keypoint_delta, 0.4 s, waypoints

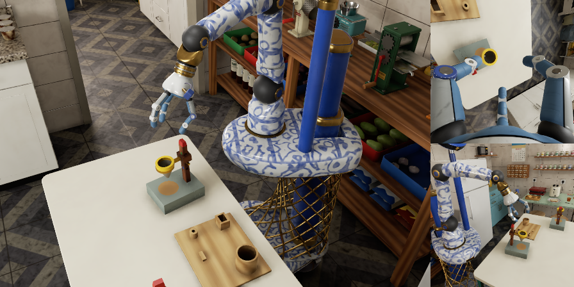R -142 707 1001, -34 87 -36, -93 -26 26, 80, tips 0 -48 147, 42 24 147, -41 24 147. Base. Camera 995, 0 62 79, 100 0 0

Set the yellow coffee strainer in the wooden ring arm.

done
